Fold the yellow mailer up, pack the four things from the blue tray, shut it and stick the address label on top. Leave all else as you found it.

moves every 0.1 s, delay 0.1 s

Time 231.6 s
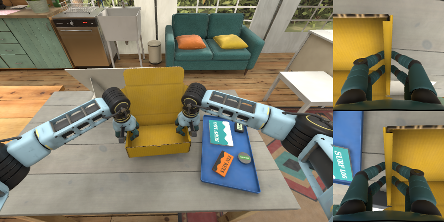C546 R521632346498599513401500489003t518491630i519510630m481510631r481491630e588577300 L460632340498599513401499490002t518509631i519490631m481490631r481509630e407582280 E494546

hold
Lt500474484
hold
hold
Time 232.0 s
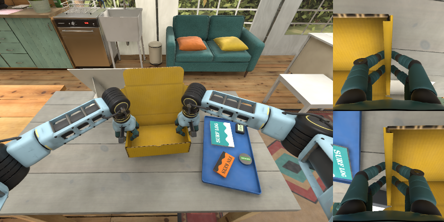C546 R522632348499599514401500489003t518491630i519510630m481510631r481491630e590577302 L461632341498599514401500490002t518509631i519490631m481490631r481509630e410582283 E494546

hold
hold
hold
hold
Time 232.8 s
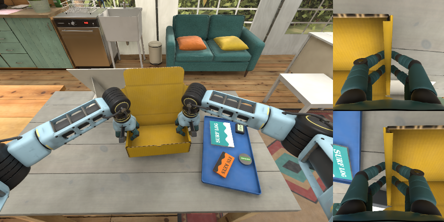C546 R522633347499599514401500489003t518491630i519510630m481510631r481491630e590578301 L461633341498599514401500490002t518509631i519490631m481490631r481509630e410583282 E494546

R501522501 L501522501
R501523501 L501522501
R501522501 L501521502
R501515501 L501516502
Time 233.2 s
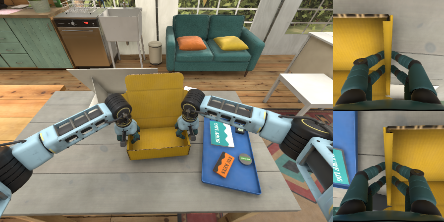C546 R522640347499599514401500489003t518491630i519510630m481510631r481491630e589580301 L461640341498599514401500490002t518508631i519490631m481490631r481509630e410585281 E494546

R501509501
L501504501
hold
hold
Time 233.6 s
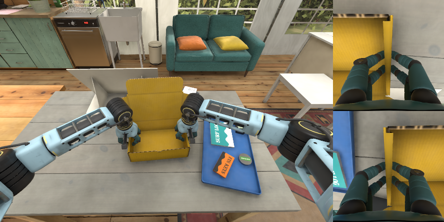C546 R522643347499599514401500489003t518491630i519510630m481510631r481491630e589581301 L461643341498599514401500490002t518508631i519490631m481490631r481509630e411586281 E494546

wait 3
R501503503 L501503503
Rt500524486m500463473r500536472 L501503504
R501504503 L501503504
hold
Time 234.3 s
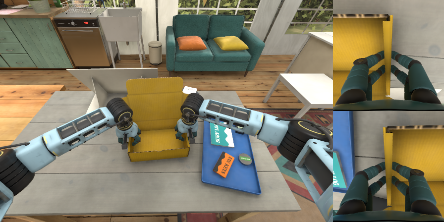C546 R522643348499599514401500489003t518491630i519510630m481510631r481491630e589581301 L461643341498599514401500490002t518508631i519490631m481490631r481509630e411586281 E494546

hold
Rt500521488i500468478m500467478r500532477 L501502502
Rt500509496i500485493m500485493r500515493
Rt500499500i500501500m500501500r500499500
Rt500497500i500503500m500503500r500497500
R501503502t500496500i500504500m500504500r500496500
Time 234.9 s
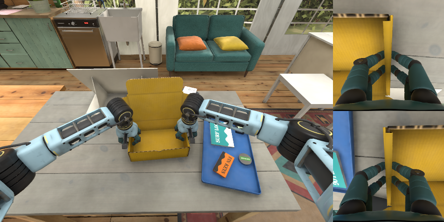C546 R522643348499599514401500489007t518489631i519512631m481512631r481489631e589581301 L461643342498599514401500490002t518508631i519490631m481490631r481509630e411586282 E494546

Rt500485500i500514500m500514500r500486500
Rt500483500i500518500m500517500r500483500
Rt500488500i500512500m500512500r500487500 Lt500475485i500538471r500464473
Ri500505500
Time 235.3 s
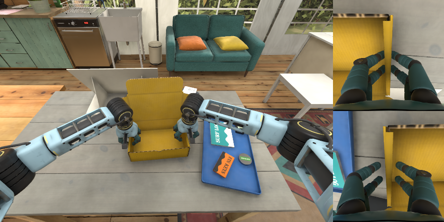C546 R522643348499599514401500489038t518473631i519527631m481527631r481474631e589581301 L461643342498599514401500490002t518509631i519490631m481490631r481509630e411586281 E494546

hold
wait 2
R501501501500499500500t500496500i500504500m500504500r500496500
R502493501498488499500t500484500i500516500m500516500r500484500
R503483501496474498500t500473500i500527500m500527500r500473500
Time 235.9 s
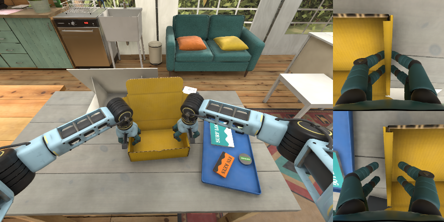C546 R522643348499599514401500488044t518470631i519530631m481530631r481470631e589581301 L461643342498599514401500490002t518509631i519490631m481490631r481509630e411586281 E494546

R503474502494463497500t500469501i500531501m500530501r500470501
R503470502493457497500t500479500i500525500m500525499r500475500
R504470502493456496500t500488499
R506471502493455496500
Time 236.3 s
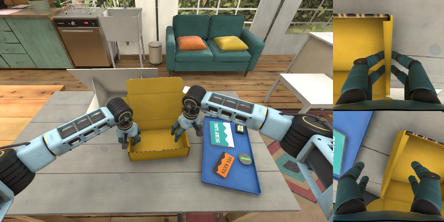C546 R523634348498600507414502449110t518437632i519562632m481562632r481438632e589575303 L461643342498599514401500490002t518509631i519490631m481490631r481509630e411586281 E494546

R510476502495455497500
R516482503496455498500
R523491504497455498500
R529497506499455499500
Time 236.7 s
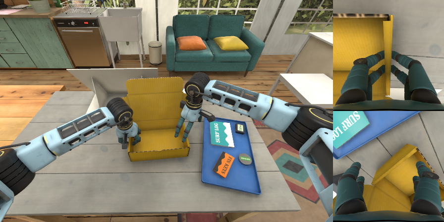C546 R527626348499600501450500413112t518434631i519566631m481566631r481434631e591571303 L461643342498599514401500490002t518509631i519490631m481490631r481509630e411586281 E494546

R532502506499454499500
R534504506500454500500
R535505506500454500500
R535506507500455500500
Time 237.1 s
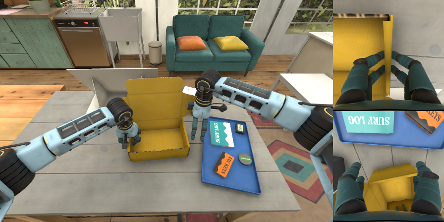C546 R537626350500600500501500400112t518434631i519566631m481566631r481434631e597570300 L461643342498599514401500490002t518509631i519490631m481490631r481509630e411586281 E494546

R534508507500455500500
R535510507500455500500
R536513507500454499500
R538516507500454499500
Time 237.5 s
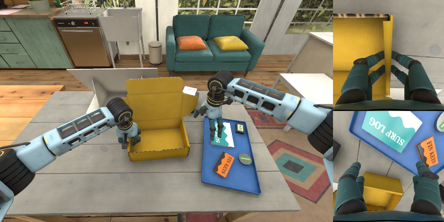C546 R548628352500600500551500414112t518434631i519566631m481566631r481434631e602569297 L461643342498599514401500490002t518509631i519490631m481490631r481509630e411586281 E494546

R539519507500454500500
R539522507500455500500
R539523507500455500500
R538523507500456500500
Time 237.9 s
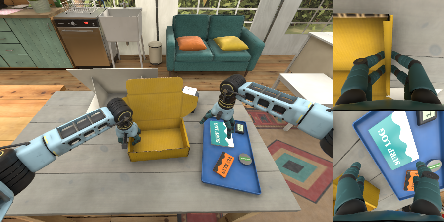C546 R561633354500600500587500452112t518434631i519566631m481566631r481434631e606570293 L461643342498599514401500490002t518509631i519490631m481490631r481509630e411586281 E494546

R529518506500466500500
hold
hold
hold
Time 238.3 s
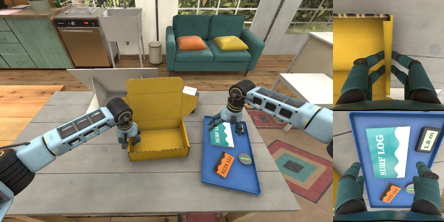C546 R569638355500600500599500485112t518434631i519566631m481566631r481434631e608570292 L461643342498599514401500490002t518509631i519490631m481490631r481509630e411586281 E494546

hold
R501502501500500500500
hold
hold
R501519502
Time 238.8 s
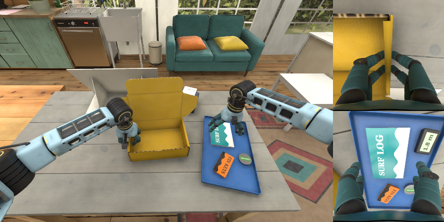C546 R570638355500600500599500486112t518434631i519566631m481566631r481434631e608570291 L461643342498599514401500490002t518509631i519490631m481490631r481509630e411586281 E494546

R502534503
R501541503500501500500e494509503
R501536503
R501524502
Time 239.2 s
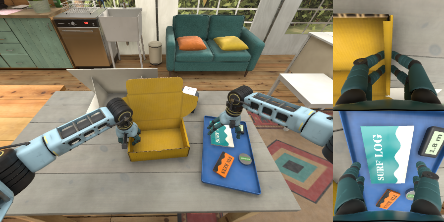C546 R570647355500600500599500485112t518434631i519566631m481566631r481434631e606573293 L461643342498599514401500490002t518509631i519490631m481490631r481509630e411586281 E494546

hold
hold
Rt500505500i500495500m500495500r500505500
hold
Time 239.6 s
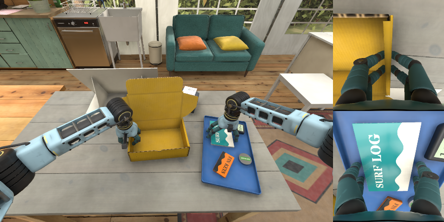C546 R570651355500600500599500485112t518434631i519566631m481566631r481433631e605574293 L461643342498599514401500490002t518509631i519490631m481490631r481509630e411586281 E494546

Rt500505500m500495500r500505500
Rt500506500i500495500m500494500r500505500
Rt500506500i500495500m500494500r500506500
Rt500506500i500495500m500494500r500506500
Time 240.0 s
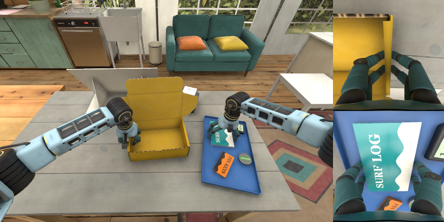C546 R570651355500600500599500485105t518440631i519561631m481560631r481438631e605574293 L461643342498599514401500490002t518509631i519490631m481490631r481509630e411586282 E494546

Rt500500501i500495500m500499500r500506500
Ri500500501r500507501
Rt500508501i500492502m500490502r500508502
Rt500516501i500481503m500478503r500518503
Rt500522501i500468502m500467502r500529502
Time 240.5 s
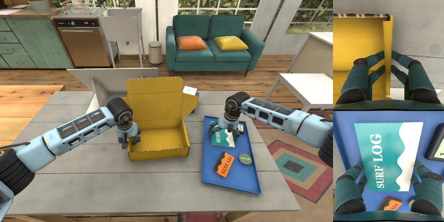C546 R570651355500600500599500485100t518443631i519559631m481559630r481442631e605574293 L461643342498599514401500490002t518509631i519490631m481490631r481509630e411586281 E494546

Rt500522502i500466502m500465502r500531502
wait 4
R501481502
R500460502500501500500
R496448501500511500500 Lt500476486i500538470r500464472
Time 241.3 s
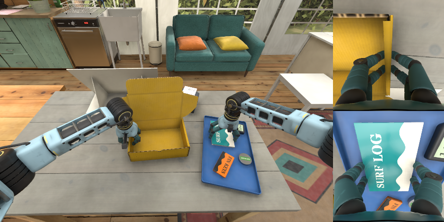C546 R570648355500600500599500485099t518444631i519559631m481558631r481443631e607572292 L461643341498599514401500490002t518509631i519490631m481490631r481509630e411586281 E494546

R490452499500523500500
R485461497499535500500
R481469496499542500500
R478476494499545500500
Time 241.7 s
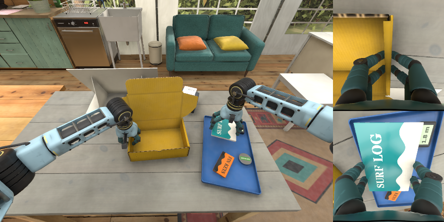C546 R566632354500600501591500459099t518444631i519559631m481558631r481443631e608568292 L461643342498599514401500490002t518509631i519490631m481490631r481509630e411586281 E494546

R477483493499546500500
R474489493499546501500
R471494493500545501500
R463497493500541500500
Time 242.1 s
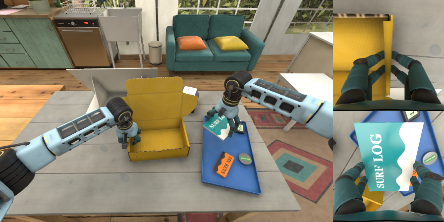C546 R558626351500600500558500419099t518444631i519559631m481558631r481443631e606567293 L461643342498599514401500490002t518509631i519490631m481490631r481509630e411586281 E494546

R454499493500535500500
R444500494499525500500e470501522
R437501495499515501500
R432502496500508501500
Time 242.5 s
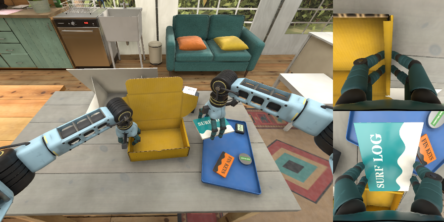C546 R543625349501600500523500403099t518444631i519559631m481558631r481443631e598569299 L461643342498599514401500489002t518509631i519490631m481490631r481509630e411586281 E494546

R431502497500505500500
R430502497500504500500
R430502497500504500500
R430502496500504501500
